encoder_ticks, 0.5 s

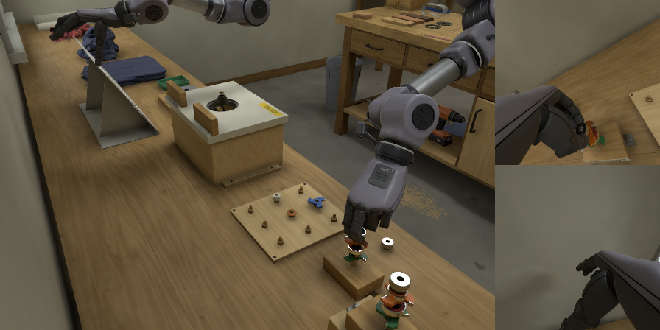R joints 19 -10 93 138 46 -136, 680 -174 1189, 58 -12 -80, 66 -50 56, 96, tips 15 -12 123, 26 105 124, 5 106 125, -16 106 122, -40 102 103. L joints -24 38 92 15 -35 36, 351 528 968, 0 0 -100, -94 -34 0, 18, tips 15 -29 124, 22 -63 125, 5 -60 126, -12 -42 56, -28 -40 51. Torso joints 716. Base. Camera 795 921 1463, -40 -75 -53, -87 49 -3
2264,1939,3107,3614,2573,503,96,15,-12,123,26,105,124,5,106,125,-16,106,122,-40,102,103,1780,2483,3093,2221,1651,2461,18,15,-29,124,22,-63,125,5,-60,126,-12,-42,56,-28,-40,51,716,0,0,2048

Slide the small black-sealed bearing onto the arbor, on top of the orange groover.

2264,1939,3107,3615,2573,503,96,15,-12,123,26,105,124,5,106,125,-16,106,122,-40,102,103,1791,2469,3071,2221,1663,2443,3,16,-45,119,21,-54,123,5,-51,123,-12,-43,56,-27,-40,51,716,0,0,2048
